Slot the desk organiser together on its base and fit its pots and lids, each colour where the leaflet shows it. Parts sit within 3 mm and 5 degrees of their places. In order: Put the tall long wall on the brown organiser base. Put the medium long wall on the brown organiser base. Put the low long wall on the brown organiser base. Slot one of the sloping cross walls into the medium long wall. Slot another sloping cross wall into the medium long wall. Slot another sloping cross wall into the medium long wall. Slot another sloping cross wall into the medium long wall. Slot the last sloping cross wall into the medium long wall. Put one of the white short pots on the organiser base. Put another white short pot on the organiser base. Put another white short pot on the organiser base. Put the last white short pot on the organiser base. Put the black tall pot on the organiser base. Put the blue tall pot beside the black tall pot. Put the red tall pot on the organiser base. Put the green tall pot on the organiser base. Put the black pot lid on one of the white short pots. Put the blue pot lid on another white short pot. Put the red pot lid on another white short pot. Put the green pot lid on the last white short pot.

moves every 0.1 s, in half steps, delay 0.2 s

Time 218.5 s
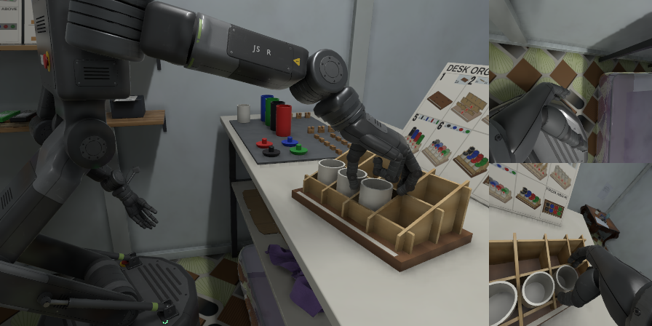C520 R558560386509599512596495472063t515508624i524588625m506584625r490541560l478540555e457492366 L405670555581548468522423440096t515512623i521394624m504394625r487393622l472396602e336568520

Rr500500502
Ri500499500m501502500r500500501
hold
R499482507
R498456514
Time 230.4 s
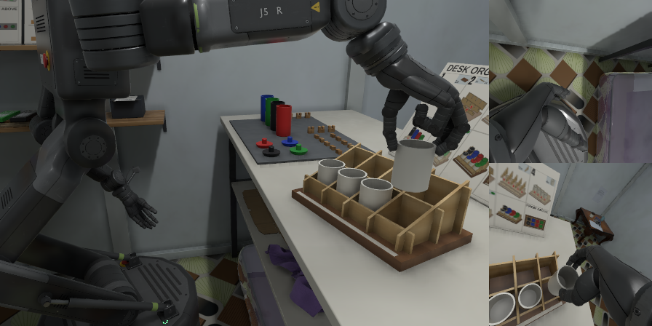C520 R564537372509599512596495471047t515515624i524577625m506577625r490542556l478542551e458496367 L405670555581548468522423440096t515512623i521394624m504394625r487393622l472396602e337568520

hold
R501510502
R501524502
R501536502497500499500
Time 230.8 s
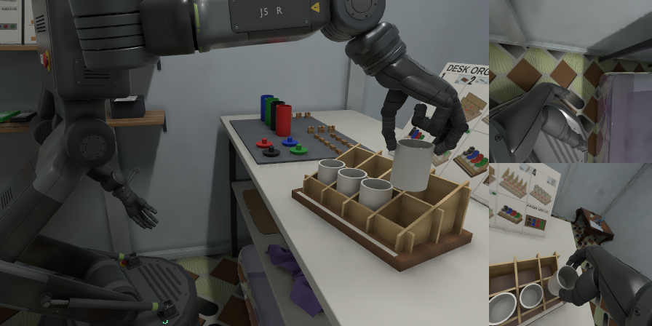C520 R564537373509599512596495471047t515515624i524577625m506577625r490542556l478542551e458496367 L405670555581548468522423440096t515512623i521394624m504394625r487393622l472396602e337568520

R501540502
R500540504
R500540504
R500540504
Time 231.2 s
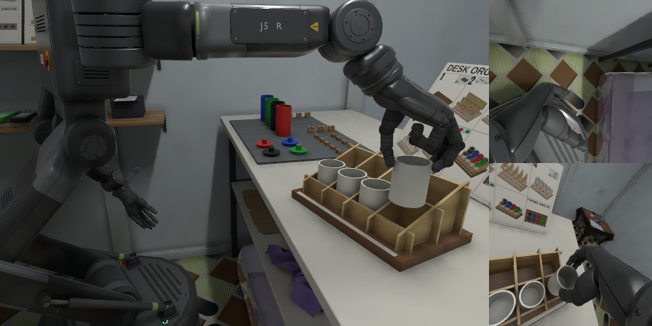C520 R564545372509599511596494471047t515515624i524577625m506577625r490542556l478542551e458496367 L405670555581548468522423440096t515512623i521394624m504394625r487393622l472396602e337568520

R501542502
R501542502e503508501
R501538502
R500530504
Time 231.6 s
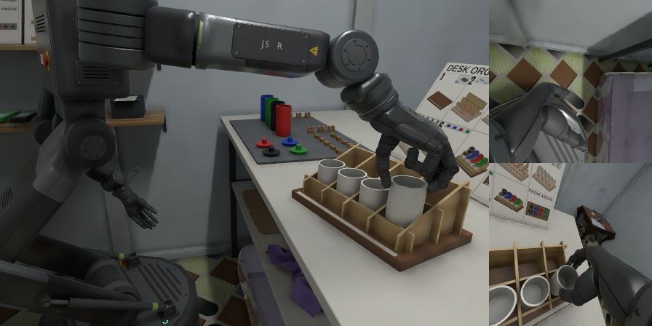C520 R564554373509599511596494471047t515515624i524577625m506577625r490542556l478542551e459496367 L405670555581548468522423440096t515512623i521394624m504394625r487393622l472396602e337568520

R500520504
R499508503
hold
hold
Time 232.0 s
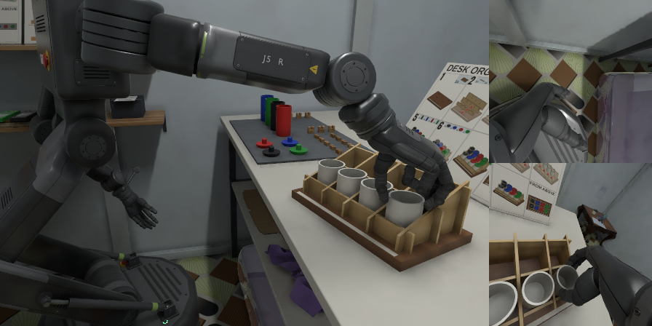C520 R564560373510599511596494471047t515514624i524577625m506577625r490542556l478542551e460497368 L405670555581548468522423440096t515512623i521394624m504394625r487393622l472396602e337568520

R501500502
hold
Rt500506500i500497500m500497499
Rt500501500i500501500m500500501
Rt500499500m500501500
Rt500499500i500502500m500502500
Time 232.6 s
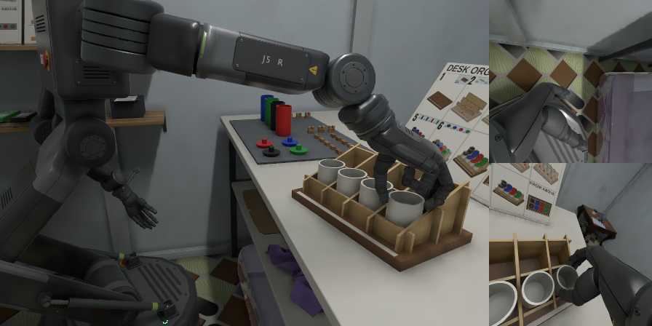C520 R564560373510599511596494471048t515514624i524577625m506577625r490542556l478542551e460497368 L405670555581548468522423440096t515512623i521394624m504394625r487393622l472396602e337568520

Rt500498500i500502500m500502499
Rt500497500i500503500m500503500
Rt500495500i499508500m500506500r500499504l501498502
Rt500496500i499508500l501497503
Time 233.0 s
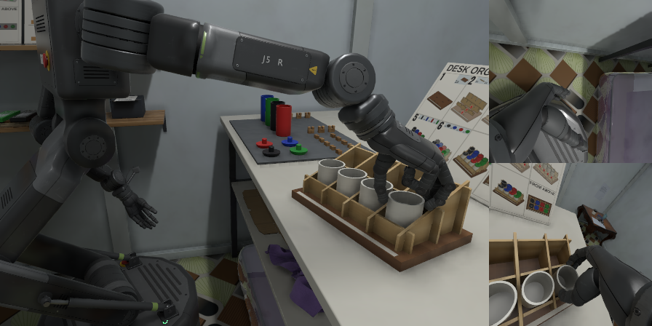C520 R564560373510599511596494471052t515512624i525579625m506579626r490542556l478542551e460497368 L405670555581548468522423440096t515512623i521394624m504394625r487393622l472396602e337568520

Rt500498500i499508500r500497504l500499504
Rr500499505l500499503
Ri500501500
Ri500499500m500501500r500501503l500500502
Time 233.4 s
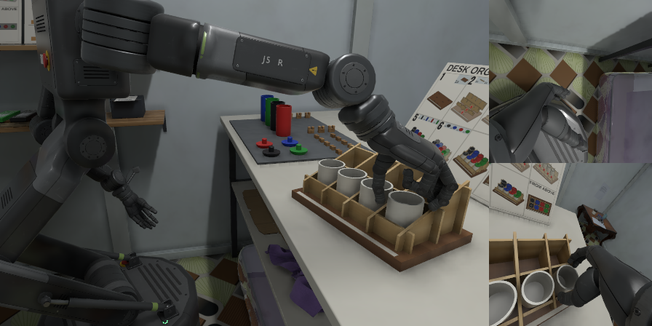C520 R564560372510599511596494471063t515508624i524587625m506585625r490540560l479539554e460497368 L405670555581548468522423440096t515512623i521394624m504394625r487393622l472396602e337568520

Rr500500502l501500502
Ri500498500r500500502
Rl500500502
R500492504l500500502
R499468512500498500500m500501500
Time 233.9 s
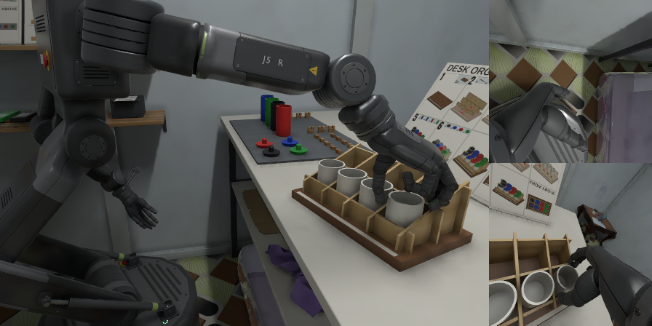C520 R564560372510599511596494471062t515508624i524586625m506585625r490540565l479539558e460497368 L405670555581548468522423440096t515512623i521394624m504394625r487393622l472396602e337568520

R496446526500496500500t500497500i500503500m500503500
R489448568498488501500
R481464609497482499500i500502500e492502497
R477478635497478499500e500504500
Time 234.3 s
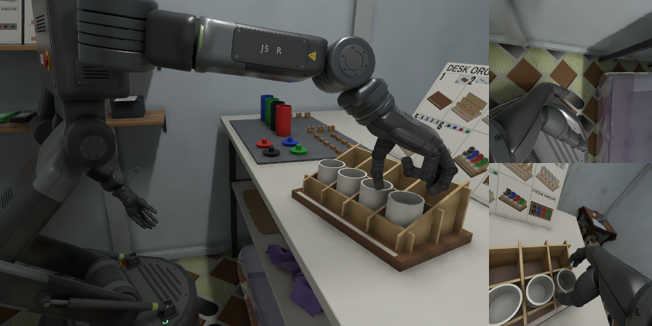C520 R564553376510599511596494473065t515507624i524587625m506587625r490540566l479539559e459496367 L405670555581548468522423440096t515512623i521394624m504394625r487393622l472396602e337568520

R475484640497476499500e511500504
R476490642498474501500e521496508
R475490640498476501500e532496512
R476490642498476501500e540494517
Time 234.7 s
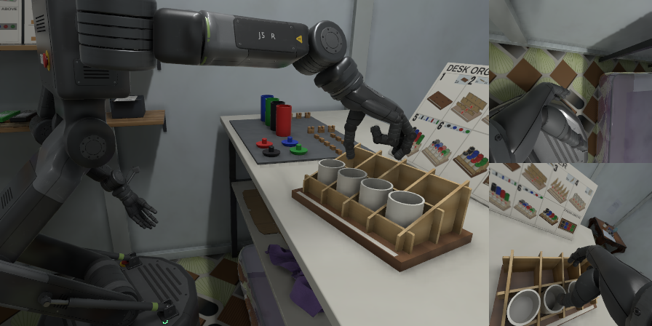C520 R559549403509599510599492489068t515505624i524588625m506588625r490540566l479539559e459496367 L405670555581548468522423440096t515512623i521394624m504394625r487393622l472396602e337568520

R476488642497476499500e549492522
R474490643497476499500e556492527
R475490640497476499500
R475490640498476501500
